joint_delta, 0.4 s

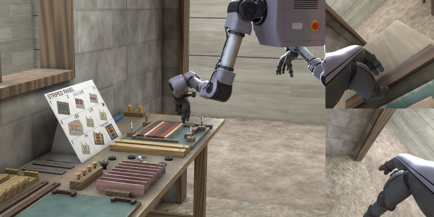R joints 6 20 122 17 -90 10, 480 -340 237, 0 0 -100, 100 0 0, 96, tips 15 -12 123, 26 105 124, 5 106 125, -16 106 122, -40 102 103. L joints -4 16 100 39 -67 -39, 436 292 38, -1 0 -100, -78 62 0, 37, tips 15 -21 124, 23 -73 125, 5 -73 126, -11 -40 66, -27 -37 59. Torso joints 582. Base. Camera -1778 1347 597, 90 -38 -20, -39 -92 1

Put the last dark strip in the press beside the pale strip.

Rt500500500i500500500r500500500 L504492466500523477499t500500500i500500500r500499500l500500500 B500500500
